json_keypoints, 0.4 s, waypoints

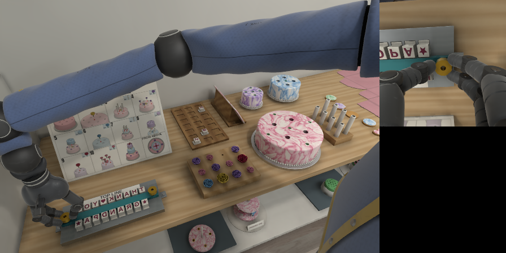R 797 188 907, 0 0 -100, 67 74 0, 17, tips 0 -22 177, 15 17 177, -15 18 178. Camera 244 271 1563, 46 -62 -64, -82 -57 -3
{"arm": {"points": [796.9, 189.0, 1027.1, 784.3, 174.6, 907.1, 809.2, 202.3, 907.0], "thumb": [0.0, -22.4, 176.6], "index": [15.2, 17.1, 177.0], "middle": [-15.2, 17.6, 178.0]}}

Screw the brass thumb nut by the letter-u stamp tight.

{"arm": {"points": [798.5, 190.9, 1027.8, 788.5, 187.4, 907.8, 809.8, 193.9, 907.9], "thumb": [0.0, -10.1, 171.8], "index": [15.2, 10.4, 174.7], "middle": [-15.2, 7.8, 174.1]}}
